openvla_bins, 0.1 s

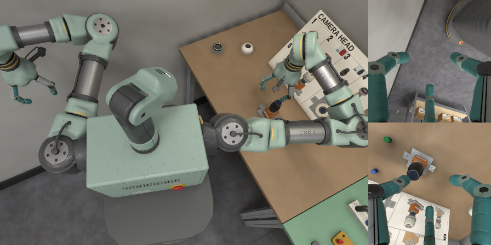R 359 -131 916, 0 39 92, -37 -85 36, 78, tips 0 -47 146, 41 23 146, -40 23 146. L -496 -110 808, -1 39 92, 99 12 -4, 81, tips 0 49 146, 42 -24 146, -42 -24 146. Base. Camera 1781, 0 -39 -92

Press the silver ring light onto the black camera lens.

119 115 135 128 128 128 140 128 128 128 128 128 128 128 128 128 128 128 128 128 128 128 147 128 128 128 128 128 128 128 128 128 128 128 128
